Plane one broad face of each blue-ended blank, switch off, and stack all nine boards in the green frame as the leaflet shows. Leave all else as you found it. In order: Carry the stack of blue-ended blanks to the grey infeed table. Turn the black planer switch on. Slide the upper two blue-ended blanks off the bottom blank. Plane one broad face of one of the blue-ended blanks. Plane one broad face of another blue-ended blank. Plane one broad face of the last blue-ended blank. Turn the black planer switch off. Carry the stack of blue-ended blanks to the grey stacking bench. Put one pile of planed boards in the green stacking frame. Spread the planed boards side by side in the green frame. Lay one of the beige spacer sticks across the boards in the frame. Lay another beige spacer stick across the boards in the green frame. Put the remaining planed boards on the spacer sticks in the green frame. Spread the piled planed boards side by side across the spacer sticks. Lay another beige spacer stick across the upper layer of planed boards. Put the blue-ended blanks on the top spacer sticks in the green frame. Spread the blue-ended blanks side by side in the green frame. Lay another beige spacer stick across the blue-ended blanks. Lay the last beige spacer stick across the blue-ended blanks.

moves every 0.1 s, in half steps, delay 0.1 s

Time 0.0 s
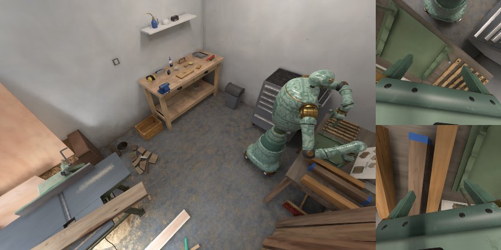C548 R783807400501600500540499592110e717782407 L815793491500600501539499592110e845739557

hold
B500499497
B501497490
B501494479
R498500498 B502491467
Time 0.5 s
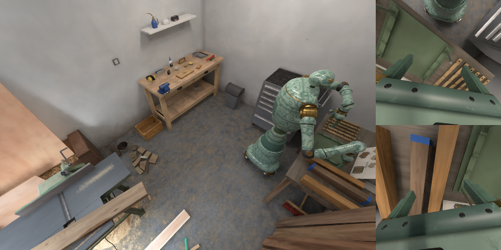C548 R779807398501600500542500591110e713782407 L813793488500600501542499591110e845739553

R498500498 L498500498 B502488456
B502485447
B503483440
L498498500 B503480432
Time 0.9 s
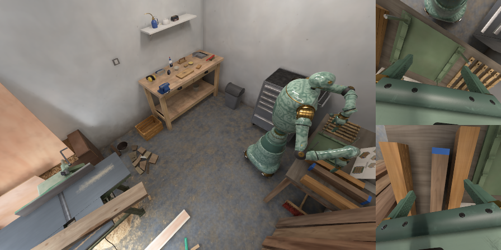C548 R758807387501600500555500584110e694782406 L805793471500600501554499584110e846739531

B503479426
B503478422
B503477419
B503476416
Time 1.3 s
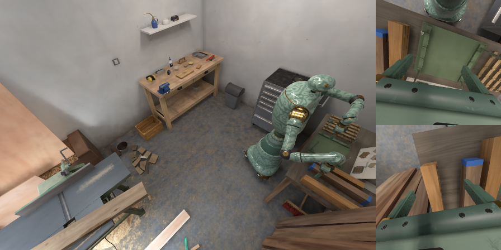C548 R728807378501600500570499572110e673782408 L790793451500600501570499572110e843739507

B503476417
B503477418
B503477421
B503479426
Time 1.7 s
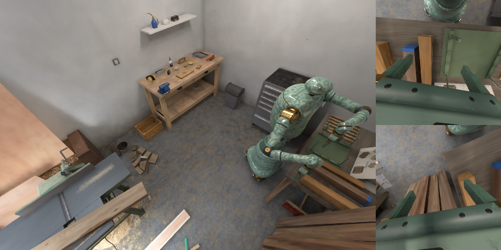C548 R685807375501600500586499551110e636782420 L764793429500600501586499551110e828739465

B503481432
B503483439
B503485447
B502487457
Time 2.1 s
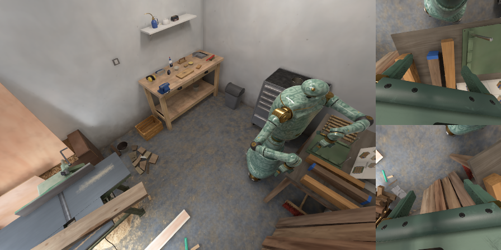C548 R659807379501600500593499536110e620782430 L746793420501600501593499536110e816739447

B502490467
B501494478
B501497489
hold
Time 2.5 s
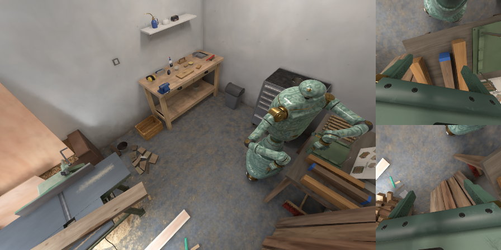C548 R645807383501600500596499527110e609782439 L735793416501600501596499528110e806739434

hold
hold
hold
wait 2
R494500495498498502500
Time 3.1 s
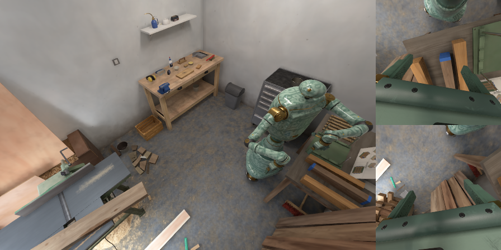C548 R645807383501600500596499527110e609782438 L735793415501600501596499528110e806739434

R485500485495496506500
R476498476489494511500
R467498469485490515500
R456496460484488521500
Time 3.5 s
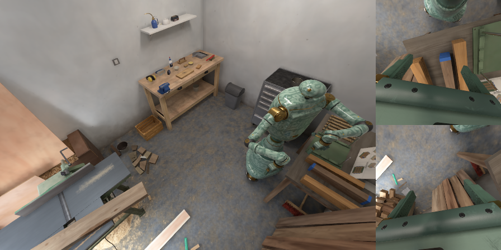C548 R642807380497600496595504530110e609782438 L735793415501600501596499528110e806739434

R446492452482486528500
R437484445479482534500
R427476440477480540500e504500496
R416466437478478546500e504502496
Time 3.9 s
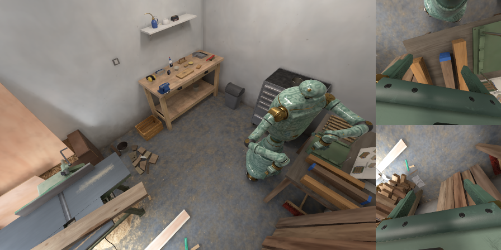C548 R632805370480596482589526538110e609781437 L735793415501600501596499528110e806739434

R408454434481476554500e504500496
R402438434483474564500e501496494
R398422437486474573500e501496494
R399404442491474581500e499496494
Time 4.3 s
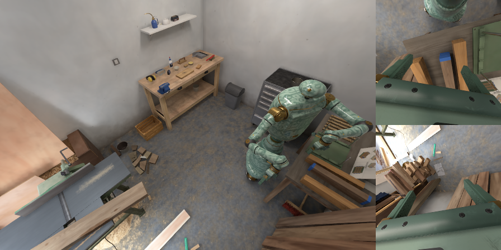C548 R613797357451580464566561545110e609781436 L735793415501600501596499528110e806739434

R403386448498476591500e499496494
R412370455504480598500e501496494
R426356462511484607500e501496494
R445344471520490615500e499494494
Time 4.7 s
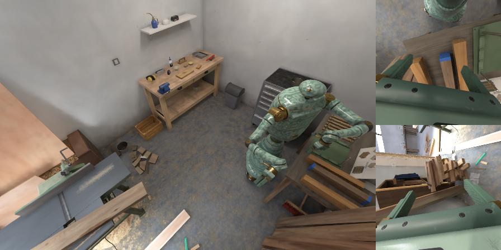C548 R591771345419531451502585552110e609779434 L735793415501600501596499528110e806739434

R470338477528498620500e499494492
R498336480537506625500e501494492
R527342482544516633500e501494492
R554356479548528636500e501492492
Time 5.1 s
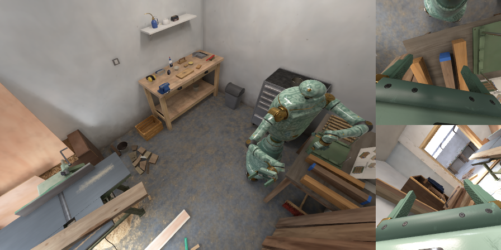C548 R586743340416477450447553566110e610778433 L735793415501600501596499528110e806739434

R580380471552538640500e501492490
R599410461554548642500e499492490
R612448448557556644500e497490492
R615486432557562648500e497488490
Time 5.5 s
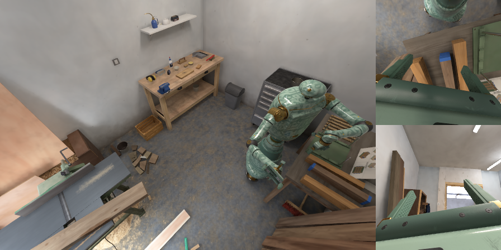C548 R603716333459425447465460584110e610777430 L735793415501600501596499528110e806739434

R608524420555564646500e497486490
R595560412555562644500e497484488
R580588407554556638500e497480486
R563610410553548630500
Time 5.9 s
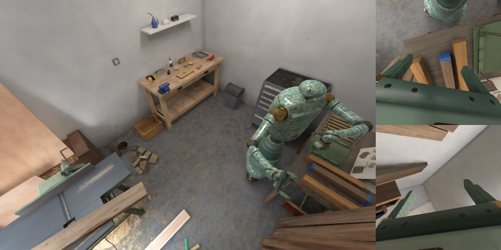C548 R622720318503430428548438562110e610775428 L735793415501600501596499528110e806739434

R547622420555538622500
R535630435556528614500
R526632452557518605500e494466480
R516632471559512597500e496466480
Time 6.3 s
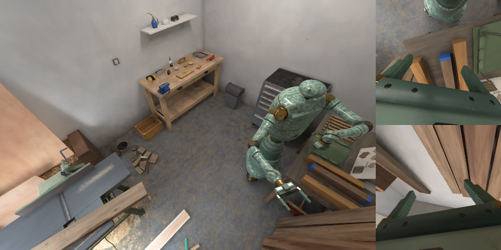C548 R634748300522482404597498523110e611769423 L735793415501600501596499528110e806739434

R503628490560504593500e496466480
R489620509560500589500
R470612527562498589500
R453600540562496587500
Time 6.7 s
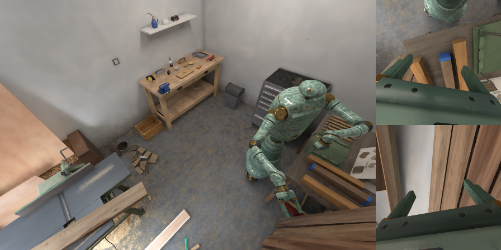C548 R634774298513535407582549530110e610762419 L735793415501600501596499528110e806739434

R436584554562492585500
R427568564563490583500e499466486
R420548571563490581500e499462486
R416526573563488581500e501462486
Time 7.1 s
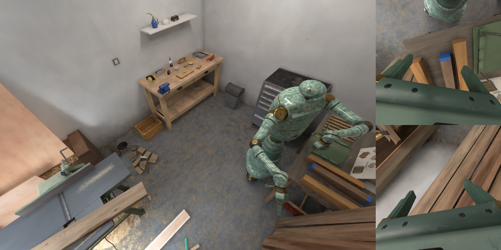C548 R620790309484571431541568561110e609755417 L735793415501600501596499528110e806739434

R420506573563486579500e505464484
R431484564559486573500e508462481
R450466548550486564500e510460481
R471456531539488555500e514462481
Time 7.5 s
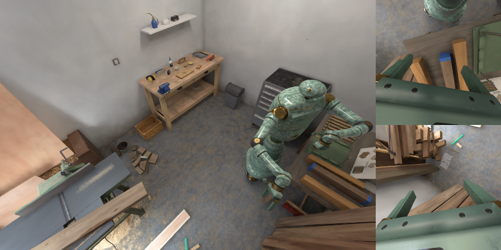C548 R605791323449575459500548588110e610747414 L735793415501600501596499528110e806739434

R483452517528488548500e514464481
R489450511522490542500e514462481
R487448509517492539500e513462483
R487446507515494537500e513464485
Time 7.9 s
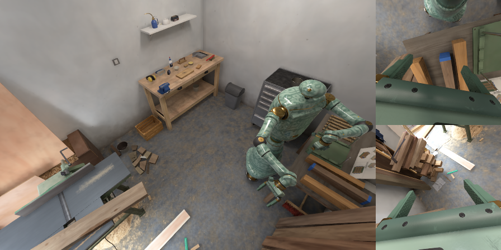C548 R601782326430563467481528594110e612741412 L735793415501600501596499528110e806739434

R485444507515496535500e511466489
R483444510513498533500e509466491
R479444512513500531500e507468493
R479446512511500529500e506470495
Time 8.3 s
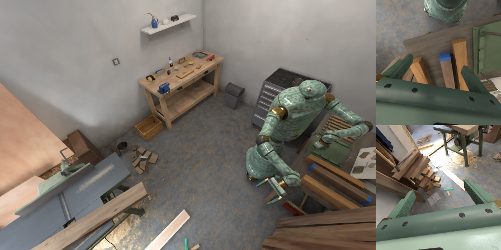C548 R597770328416545471472510596110e614732410 L735793415501600501596499528110e806739434

R479450512510502527500e504472500
R481452512508502525500e504476498
R483454512508502523500e502478500
R483458510508502519500e502480500
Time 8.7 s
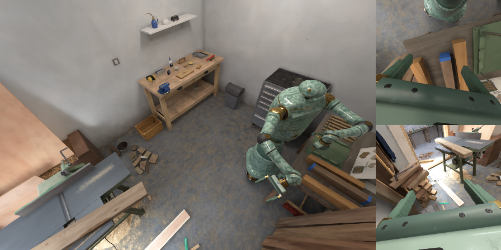C548 R593761330409532474472499596110e614728409 L735793415501600501596499528110e806739434

R485462509506502518500e500480502
R487468509505504516500e500484502
R489472509503504514500e502488502
R491478507503502510500e502488502
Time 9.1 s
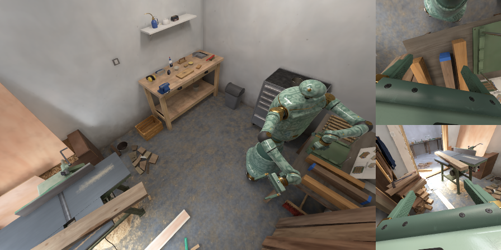C548 R590752332405520477475490596110e615724410 L735793416501600501596499528110e806739434

R495484506503502506500
R496490504502500504500
R498494502500500502500
hold
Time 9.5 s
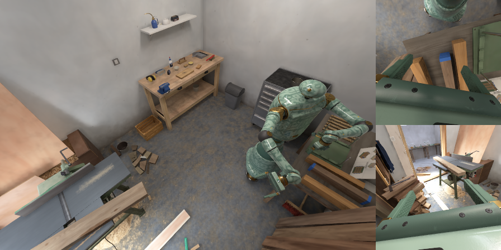C548 R589749333404516478476488596110e614723410 L735793415501600501596499528110e806739434

hold
hold
L500500500500502500500
L502500500500506500500
L504498498498514498500
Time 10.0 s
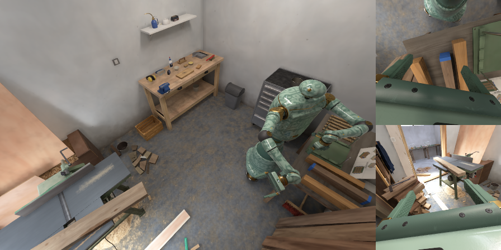C548 R588749333404516478476488596110e614723410 L735793415501600501597499526110e806739434

L508498495498522498500e502496500
L509498491498530498500e506494501
L511498489496540496500e506494501
L515496487496548496500e508494503
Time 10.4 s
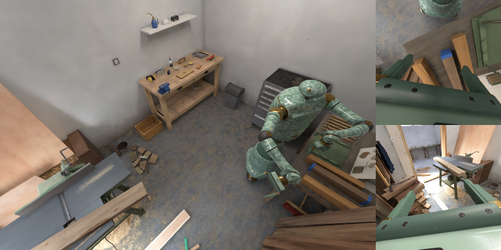C548 R588749333404516478476488596110e614723410 L737792413502600498600498505110e807739434

R500500502 L517498486495556494500e508494503
L519496482497562492500e508494503
L521496482497566490500e504492502
L522494480497572490500e508492503
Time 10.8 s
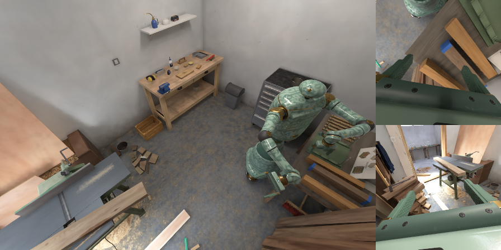C548 R588749333404516478476488596110e614723410 L741792410505600496595494468110e808738435

L524496478497576488500e508492503
L524494478497580486500e508490503
L526494478499582486500e506490503
L526492478501582484500e510490505
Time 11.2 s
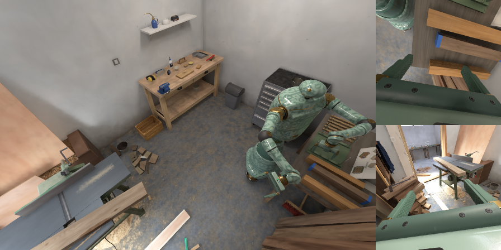C548 R589749333404516478476488596110e614723410 L745791406509599490563486423110e810736435

L526492480500582482500e510492505
L526492480502582482500e512492505
L526492480502578482500e510492505
L527492482504574482500e506490503
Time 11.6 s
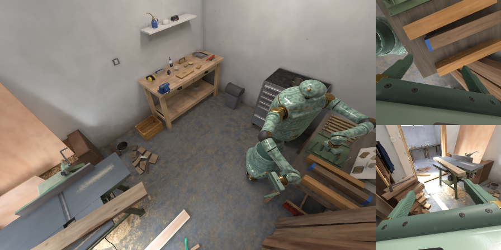C548 R588749333404516478476488596110e614723410 L752789400514598485501484401110e812734437

L525492484504572480500e506490503
L523492484504568482500e506494503
L521490484504560482500e506494503
L519492488505552484500e506494503
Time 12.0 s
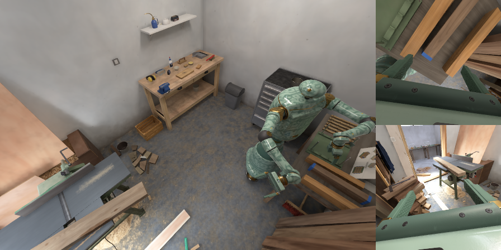C548 R588749333404516478476488596110e614723410 L756788397518597481458490410110e814733437

L515494491505546486500e506494503
L513494491505538488500e506494503
L511496493503530490500e506496503
L508498495501522494500
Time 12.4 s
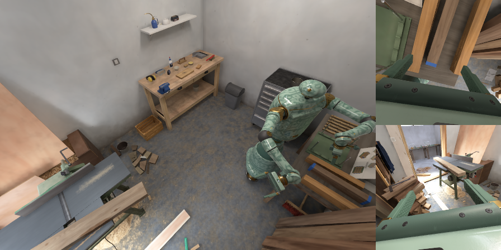C548 R588749333404516478476488596110e614723410 L760787395521595478430499429110e815731438

L504498498502514496500
hold
L500498502
hold
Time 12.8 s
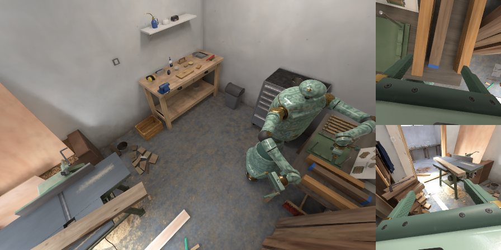C548 R588749333404516478476488596110e614723410 L760787394521595478426501433110e815732438

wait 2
R500504500e498512498 L500504500
R500516500e494532499 L500516500e500500498
R500530500e490554499 L500530500e502506496
R500540500e488566499 L500540500e501516494
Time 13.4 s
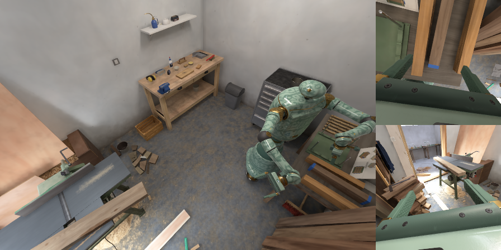C548 R589752333404516478477488596110e613729410 L760789394521595478426501433110e815732438

R500550500e490572499 L500552502e501530492
R500540500500500502500e492558499 L500540500e501526492
R500538500e494556499 L500538502e501530490
R500538500e492558499 L500538502e503532490
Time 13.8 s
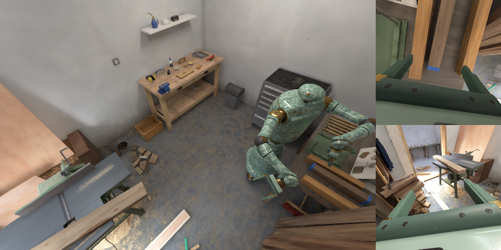C548 R589761333404515478476488596110e611742410 L760798394521595478426501433110e815738436

R500546500e490566499 L500546500502500500500e503534490
R500546500e492566499 L500546500e503536488
R500544502e492564499 L498544502e503536490
R500538502e494556499 L498540502e503532490
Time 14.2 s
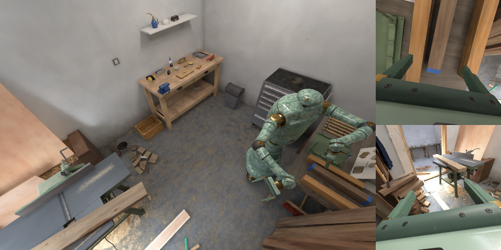C548 R589770333404515478476488596110e610752409 L760807394521595478426501433110e816744434

R500534502e494550497 L500536502e503528490
R500542502e494558497 L500542502e503532490
R500540500e494556499 L500540500e503530490
R500534500e494550499 L500534500e503526490
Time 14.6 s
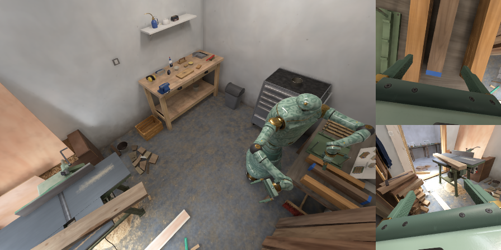C548 R589779333404515478476488596110e608766409 L760817394521595478426501433110e816752432

R500534502e494554497 L500536502e503528488
R500540502e494564499 L500542502e503530488
R500536502e494560499 L500538500e503526488
R498532502e494558499 L498530502e503522488
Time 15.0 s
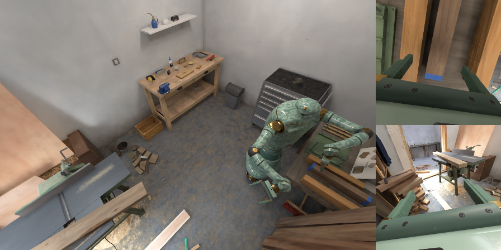C548 R589786333404515478476488596110e607775409 L760824394521595478426501433110e817757430

R498522504e494556499 L498522504e501516490
Re498544500 L500514502498500500500e499502494
L500502502
hold
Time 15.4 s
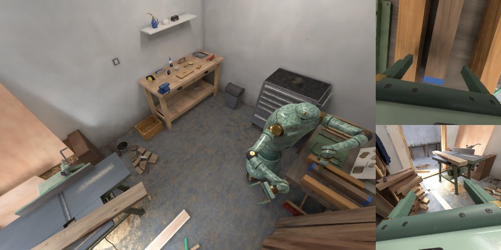C548 R588791333404515478477488596110e606786409 L760829394521595478426501433110e817760428

hold
hold
hold
R510504501500494498460 L513508487500500500460
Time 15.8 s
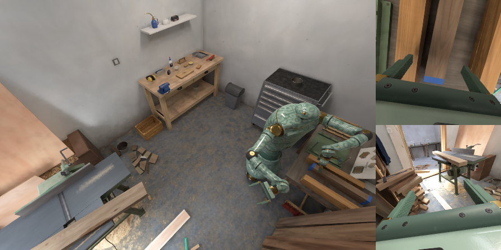C548 R588791333404515479477488596110e606787409 L760829394521595477426501433110e817759428

R522508500498484498460 L525516470
R536512499498474498460 L546530448
R546518496500466498471 L560538433
R554520497500462498500 L568546426500500500500
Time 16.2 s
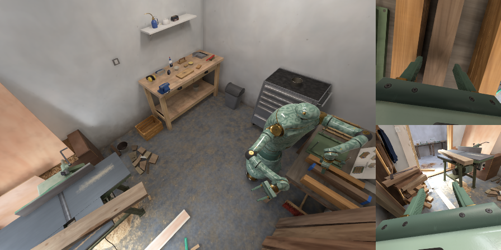C548 R593793333406516469467489594061e604786411 L765832388521595478426501433070e820763428

R556520497500462496500 L566550424
R556520497500462496500 L559556435
R556522497500460496500 L548558446
R558522497500460496500 L533548463
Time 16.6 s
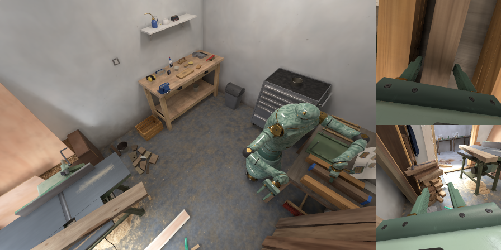C548 R604797332419517444442490581042e600785416 L778842374521595478426501433070e824775430

R558520497500460496500 L518534478
R558518499500460496500 L509522489
R558520501500460496500 L504514496
R558520501500462498500
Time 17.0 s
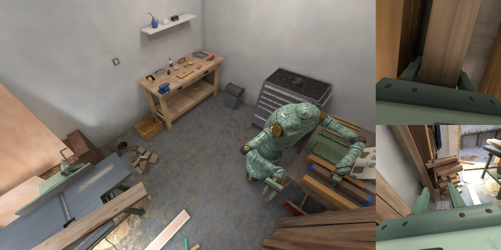C548 R616801331438519423421492561042e596783422 L783850368521595478426501433070e824781430

R560520499498460498500 L500500500500500500460
R560520501498460496500 L500498500500500500460
R560520503500460496500 L500498500500500500460
R560518503500460496500 L500498500500500500490
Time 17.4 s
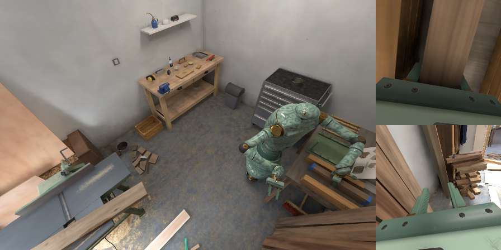C548 R629806331463519409407494537042e594782426 L784851368521595478426501433055e823782430

R560520503500460496500 L500498500500500500490
R560520503500460496500 L500498500500500500490
R560520503500460496500 L500496500
R561520505500460496500 L500480500
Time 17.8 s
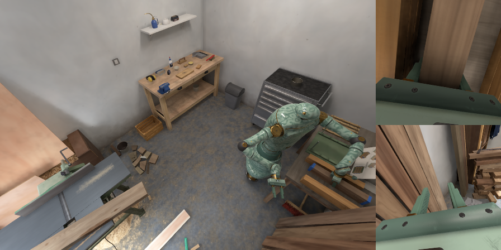C548 R643810332493519402400497506042e592781430 L784851368521595478425501433055e824782430

R561518505498460496500 L500456502
R561518507498460496500 L497420508
R559518509498460496500 L490392523
R559518509500460496500 L480398548
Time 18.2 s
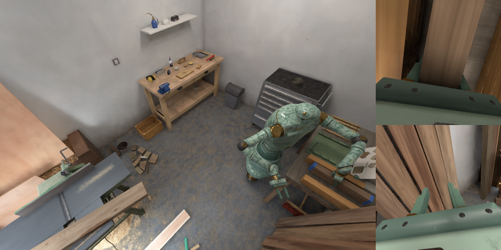C548 R655814333518518403402499482042e592781430 L784845368521595479426501433055e825778430

R557518509500462496500 L472420575498498498500
R545512508500470498500 L466448593
R531508507500478498500 L465460601502498500500
R517504507 L463468606502498500500
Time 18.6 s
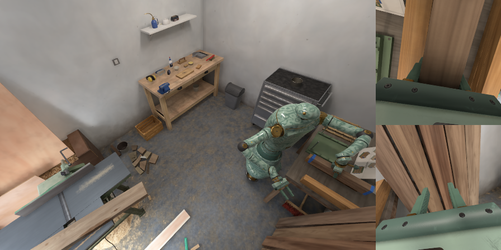C548 R666818334542517411410500457042e592782429 L779829381522595477427501432055e828765434

L465470601502498500500
R500498502 L473474583
L481478558502500500500
L491486531
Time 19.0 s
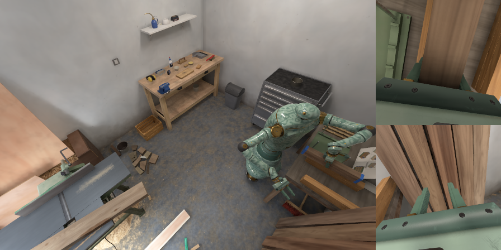C548 R668818335547517413412501453042e593783429 L772824401522595479428501430055e828756436

L495490512
hold
L498492502498500500500
hold
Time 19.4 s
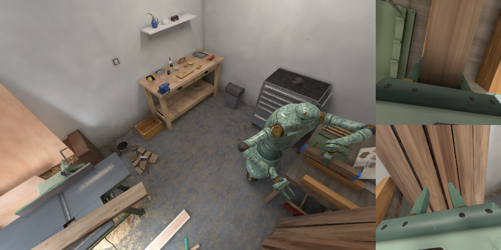C548 R668818334547517413412501453042e593783429 L771823405522595479428502430055e827754436

hold
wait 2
R498498504 L498492502
hold
hold
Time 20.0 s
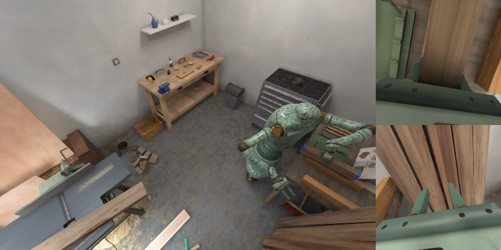C548 R668818335547517413412501453042e592783429 L771823405522595479428501430055e827754436

L498490502
hold
hold
B500499499
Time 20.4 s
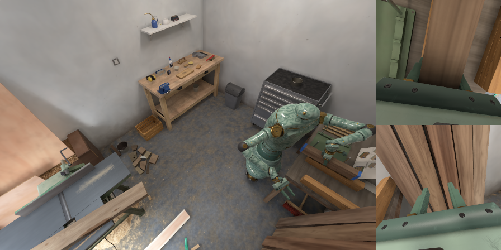C548 R668818335547517413412501453042e592783429 L771823405522595479428501430055e827754436

B501497498
B503493496
B505490494
B506486492
